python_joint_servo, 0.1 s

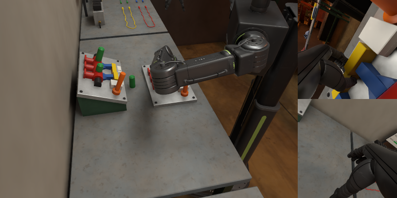R joints 145 92 -121 132 -100 80 -139, 411 -341 276, 0 0 -100, 100 0 0, 81, tips 13 -10 103, 18 89 104, 3 90 105, -11 90 102, -24 88 86. L joints 79 28 -104 110 111 -52 -97, 333 -29 38, 15 -32 -94, 93 38 2, 17, tips 13 -25 104, 19 -54 105, 5 -54 105, -9 -36 47, -18 -35 42. Torso joints 741. Base. Camera 271 926 749, 16 -71 -68, -97 -23 0
right.servo_j([2.532, 1.602, -2.120, 2.301, -1.738, 1.403, -2.429])
right.gripper.move(0.081)
right.move_thumb(0.013, -0.010, 0.103)
right.move_index(0.018, 0.089, 0.104)
right.move_middle(0.003, 0.090, 0.105)
right.move_ring(-0.011, 0.090, 0.102)
right.move_little(-0.024, 0.088, 0.086)
left.servo_j([1.382, 0.491, -1.818, 1.921, 1.942, -0.904, -1.694])
left.gripper.move(0.017)
left.move_thumb(0.013, -0.025, 0.104)
left.move_index(0.019, -0.054, 0.105)
left.move_middle(0.005, -0.054, 0.105)
left.move_ring(-0.009, -0.036, 0.047)
left.move_little(-0.018, -0.035, 0.042)
torso.move(0.741)
base.move(0.000, 0.000, 0.000)

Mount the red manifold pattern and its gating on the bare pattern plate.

right.servo_j([2.532, 1.602, -2.120, 2.299, -1.738, 1.402, -2.430])
left.servo_j([1.375, 0.488, -1.821, 1.916, 1.937, -0.901, -1.697])
left.gripper.move(0.002)
left.move_thumb(0.013, -0.036, 0.101)
left.move_index(0.019, -0.049, 0.103)
left.move_middle(0.005, -0.049, 0.102)
left.move_ring(-0.009, -0.035, 0.047)
